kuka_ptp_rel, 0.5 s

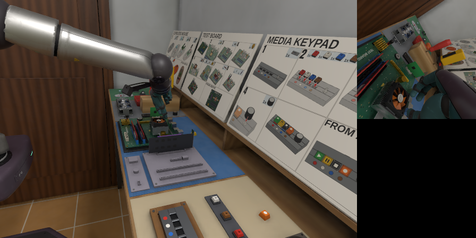R joints 44 38 48 79 21 60 -112, 613 14 96, 36 11 -93, -1 99 11, 21, tips 15 29 125, 24 64 125, 6 65 125, -10 40 66, -22 39 60. Torso joints 506. Base. Camera 404 -673 372, 34 86 -38, 94 -34 6

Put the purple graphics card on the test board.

PTP_REL {A1 5.18, A2 3.17, A3 -2.39, A4 -7.52, A5 -3.24, A6 9.76, A7 -4.10}
GRIP(24.9)
SET_thumb({thumb_x -0.1, thumb_y -1.0, thumb_z 0.0})
SET_index({index_x 0.0, index_y 2.1, index_z 0.0})
SET_middle({middle_x 0.0, middle_y 1.1, middle_z 0.0})
